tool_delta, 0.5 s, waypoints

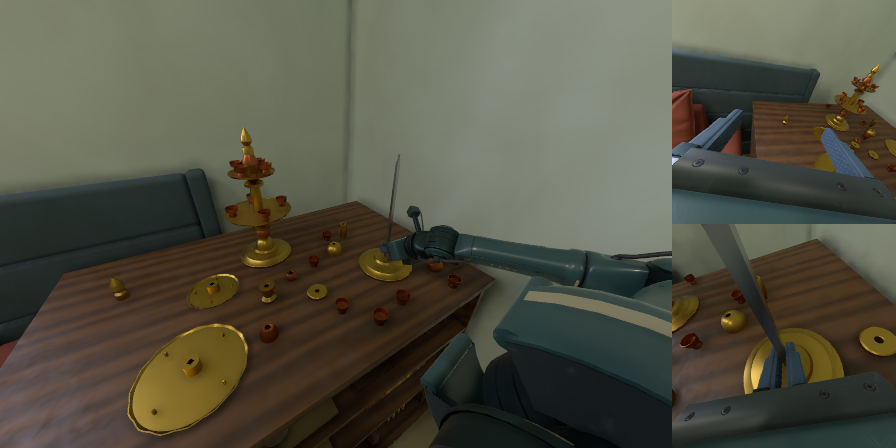R 149 383 550, -36 57 73, 90 0 44, 8. L -519 103 53, -22 29 93, 97 0 23, 110. Base. Head -39 29. Camera 440, 0 48 88, 100 0 0

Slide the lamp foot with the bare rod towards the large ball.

R496497495500499500512 L498504504496502501460 B500500500 E499500
